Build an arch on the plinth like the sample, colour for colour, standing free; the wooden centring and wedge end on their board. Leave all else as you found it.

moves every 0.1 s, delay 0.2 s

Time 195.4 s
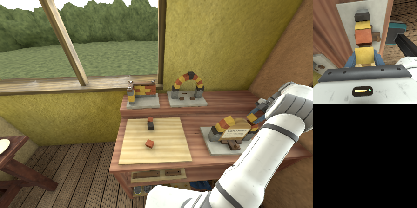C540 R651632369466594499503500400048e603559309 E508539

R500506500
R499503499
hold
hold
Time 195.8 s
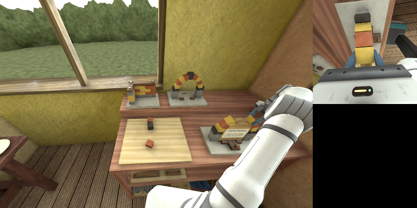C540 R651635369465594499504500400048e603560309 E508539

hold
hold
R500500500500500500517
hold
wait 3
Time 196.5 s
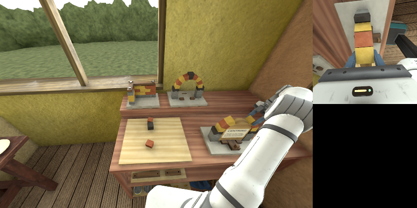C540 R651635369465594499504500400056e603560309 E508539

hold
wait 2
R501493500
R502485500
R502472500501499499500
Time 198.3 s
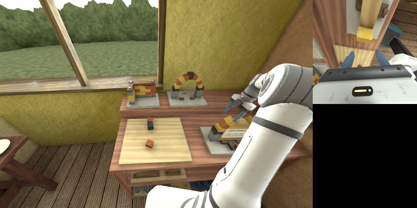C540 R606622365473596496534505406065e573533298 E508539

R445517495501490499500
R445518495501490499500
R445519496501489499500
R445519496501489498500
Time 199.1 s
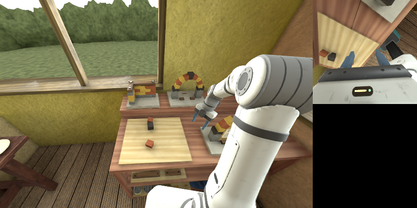C540 R561636361481598491561504421065e553526293 E508539

R445519495500489499500
R445519495500490499500
R445519495501490499500
R445519496500490500500
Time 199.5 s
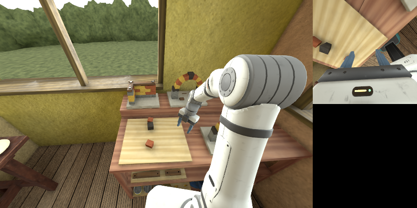C540 R536645359485598488573503432065e543527296 E508539

R445519496500489500500
R446519496500489499500
R445519495500489499500
R445520496500490500500
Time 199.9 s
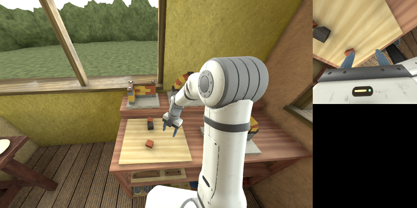C540 R514653357488598487582502443065e533529301 E508539

R447522496500490500500
R454525496500490500500
R463528497500491500500
R477525498499494500500
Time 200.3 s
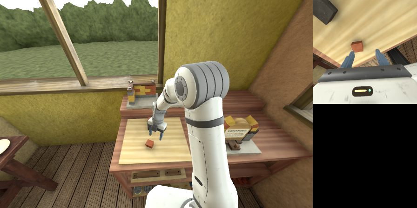C540 R493662355492599485590501456065e522535307 E508539

R490518500
R497509500
hold
hold
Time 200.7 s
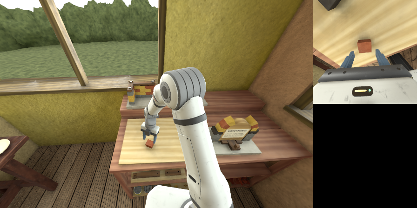C540 R487670354493598483592500461065e516539311 E508539

hold
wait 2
R501504500500499500500
R501509499
R501517499
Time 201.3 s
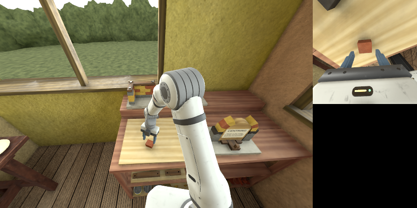C540 R487670354493598484592500461065e516539312 E508539

R500522499
R500523500
R500519500
R500513500
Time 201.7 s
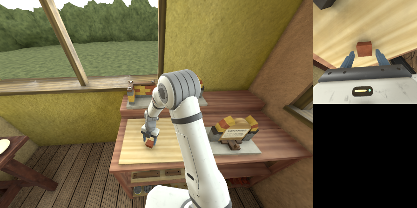C540 R487677354493598483592500461065e514544317 E508539

R500509500501500500478
R500505500
R500503499500500500500
hold
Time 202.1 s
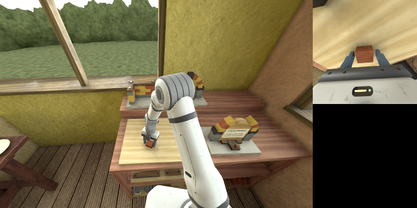C540 R487682354493598484592500461064e513546319 E508539

R500501500
hold
R500501500500500500492
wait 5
R500495500
R500487500
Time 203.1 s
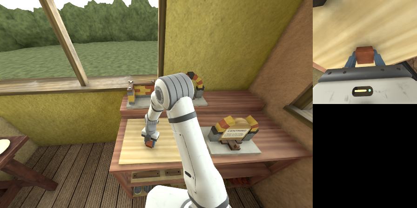C540 R487683354493598484592501461048e513546319 E508539

R503472500500501499500
R508461501500503499500
R521457502501507498500
R536460504501510496500
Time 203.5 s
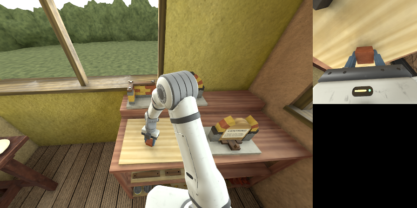C540 R489673354493599484592500460048e516541314 E508539

R547467505501512495500
R552473505501512495500
R554476505501512495500
R555477505501512495500
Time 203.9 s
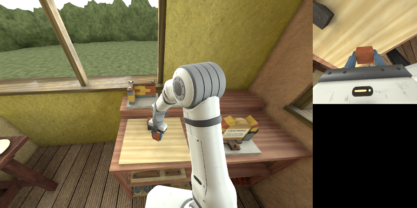C540 R505660356496599487584496446048e526532305 E508539

R555478505501512496500
R555478505502512496500
R555478506502512495500
R555478505502512495500
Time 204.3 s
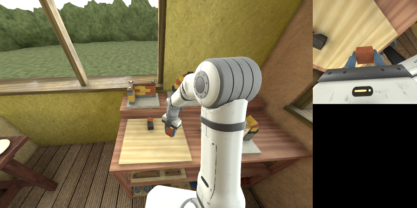C540 R524652358499599489575493434048e534529300 E508539

R555478506502512495500
R556478506502512496500
R556478506502512496500
R555478506502512496500
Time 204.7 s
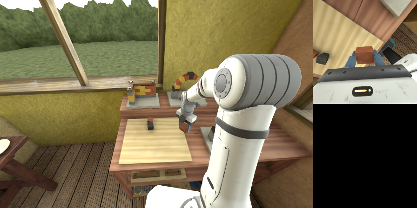C540 R549642360503600492561491421048e544525293 E508539

R555478506503512496500
R555478505503512496500
R556478505503512496500
R555477506502512496500
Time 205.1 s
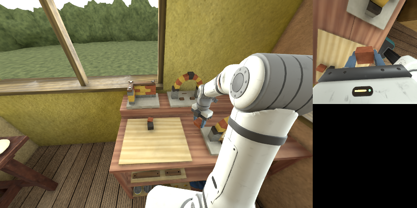C540 R571633362507600495546492412048e550525290 E508539

R555478506503512496500
R555478506503512496500
R555479505503512496500
R555480506503512497500
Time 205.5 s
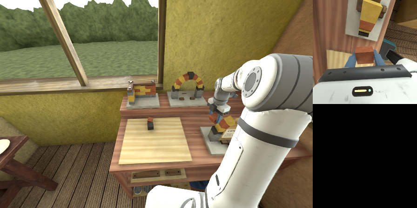C540 R593624365511599497530494405048e555525289 E508539

R557484506504512497500
R556489505504512497500
R550502504503511497500
R539515504503510497500
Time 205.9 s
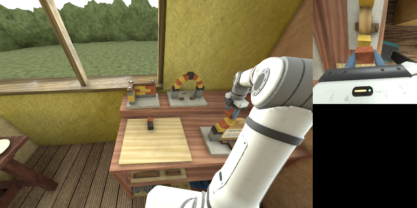C540 R616617367514599500514498401048e563528292 E508539

R523520503502507498500
R508516501
R500509500501501499500
hold
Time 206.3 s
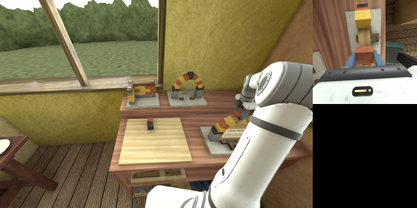C540 R627623368516599501504500400048e568531296 E508539

hold
hold
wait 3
R499505499
R498510498
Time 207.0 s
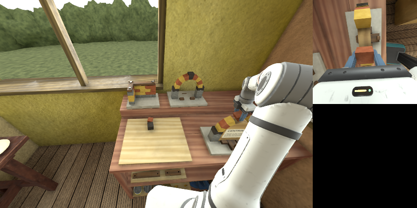C540 R626625368517599501503501400048e569531296 E508539

R498512499
R498510499499500500500
R498508500
R498506500
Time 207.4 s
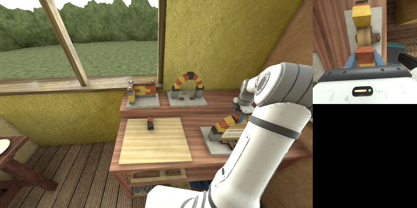C540 R626629368517599501503500400048e570532297 E508539

R499503500
hold
hold
R500500499500500501517
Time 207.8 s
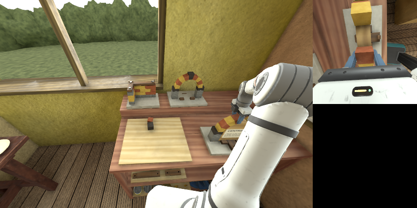C540 R625631368517599500503500400048e570532298 E508539

hold
hold
hold
hold
hold
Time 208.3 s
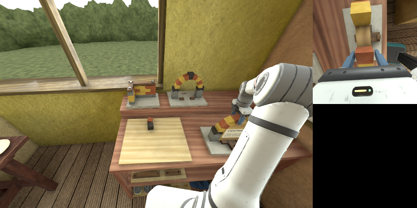C540 R625631368516599500503500400064e570532298 E508539

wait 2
R500493500
R498485501
R493473502
R485467503501501500500
R469476508501502501500
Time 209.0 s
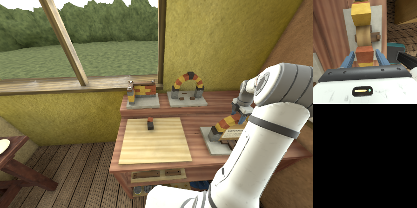C540 R625627368516599500503500400065e568531296 E508539

R454491513500502502496
R446507517500502502500
R445515518500503502500
R445518517500503502500
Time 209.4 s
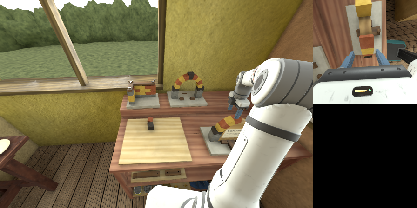C540 R611619372515599501501501400065e561528295 E508539

R446518517500503502500
R446518517500502502500
R446519516501502502500
R446518516501502503500
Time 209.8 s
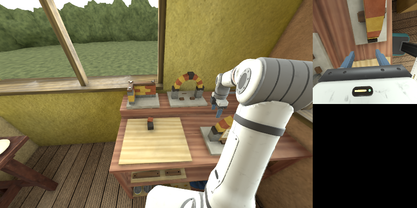C540 R592626378513599500497501400061e557529298 E508539

R446518516501503503500
R446519517500503502500
R446519517500502502500
R445518517500502502500
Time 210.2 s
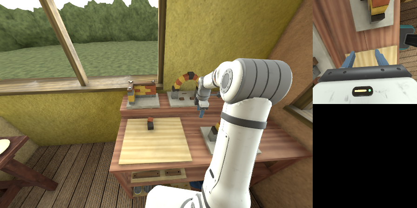C540 R570633384510599501494501400061e550531304 E508539

R446518517501503503500
R446518517
R446519517500502502500
R446518517500502502500
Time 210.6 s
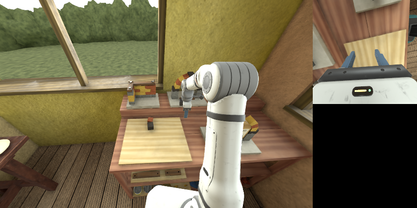C540 R545642392508600500490501401061e541536313 E508539

R446519516500503503500
R446518516501503503500
R446518516
R446518517500502502500
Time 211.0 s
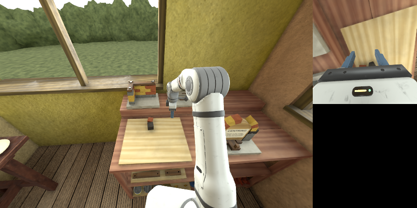C540 R523649398505600500486501401061e531543321 E508539

R446519517500503502500
R447520517500503502500
R448521516501502502500
R454525514501502502500
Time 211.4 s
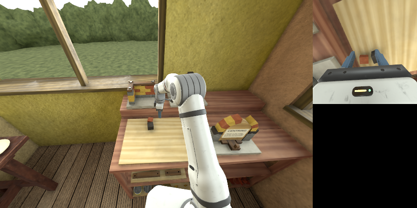C540 R504656405503600500483500401061e523550327 E508539

R463528511500502502500
R478525507500502502500
R490517503
R498509500
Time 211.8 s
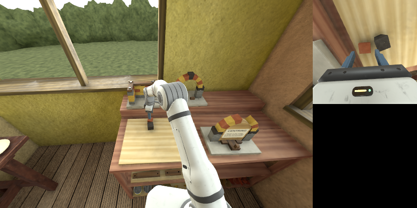C540 R484667411501600500480500402061e513564335 E508539

R499503500
hold
hold
hold
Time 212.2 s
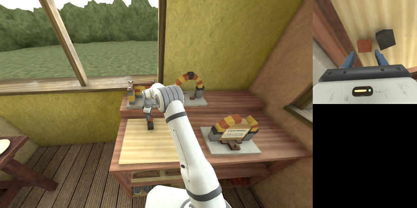C540 R483671411500600500479500402061e512566336 E508539

hold
R501504499
R501509499
R501514499
R500516500
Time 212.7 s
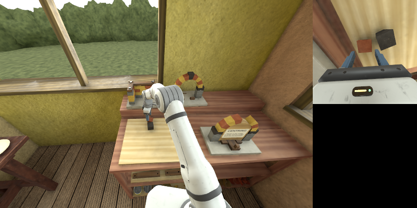C540 R483671411500600500479500402061e512566336 E508539

R500514500501500500500
R500510500501500500482
R500506499
R500504499
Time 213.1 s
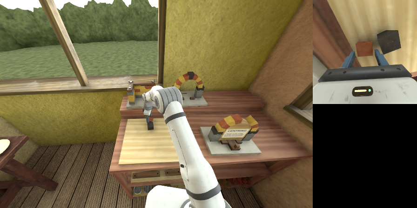C540 R483677411500600501479501402061e511568337 E508539

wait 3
R500501500500500500493
hold
R500501500500500500504
hold
R500500500
R500495500
R501487500
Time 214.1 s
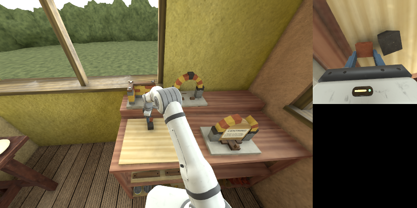C540 R483678411500600501479501402047e511569338 E508539

R502472499
R504461498500499501500
R514454496500498502500
R525454493500498503500
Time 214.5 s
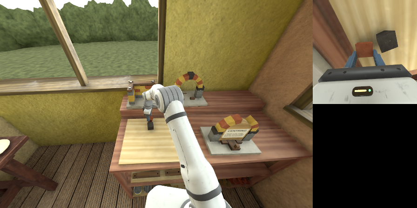C540 R484671411499600501479501402048e512566336 E508539

R537457490500498503500
R542463488499498503500
R546470487499498503500
R549474487500498503500
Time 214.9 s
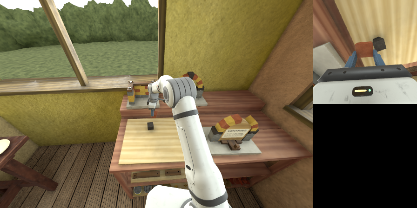C540 R494654408495600501482500402048e519554329 E508539

R551476486500498502500
R551478485500498502500
R550479485500498503500
R551480485500498503500
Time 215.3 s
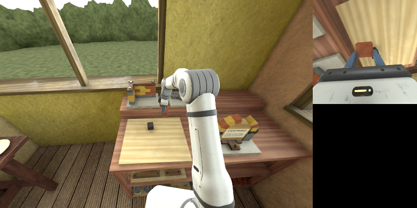C540 R517643402491600501485500401048e533542320 E508539

R551479486500498503500
R551479486500498502500
R551479486500498502500
R551479485500498503500
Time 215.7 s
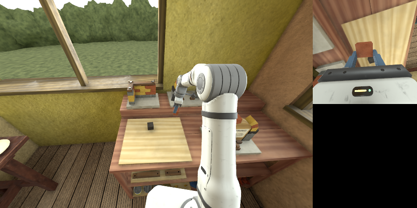C540 R537635396486599501488499401048e543536312 E508539

R552479485499498503500
R552479486500498503500
R551480486500498502500
R551479486500498502500
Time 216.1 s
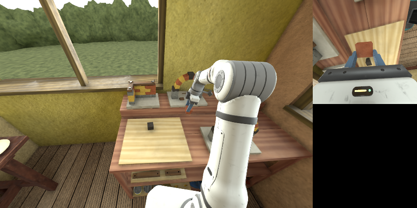C540 R558626390482598500491499400048e552533306 E508539

R551479486500498503500
R551479486500498503500
R551480485500498503500
R551480485500498503500
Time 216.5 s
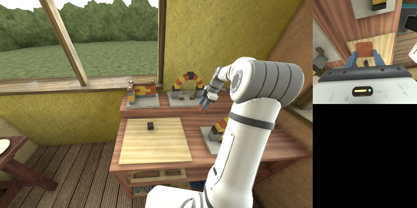C540 R576619385478598500494499400048e558532303 E508539

R552481486501498503500
R552482486501498502500
R552484485500498502500
R553486485500498503500
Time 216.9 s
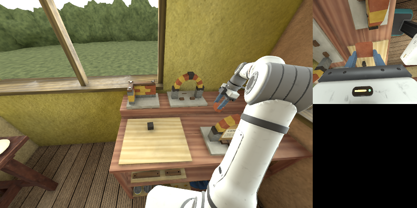C540 R597611379474597500497499400048e566533301 E508539

R554490485500498503500
R554495485500498503500
R553503485500498503500
R551513487501498503500
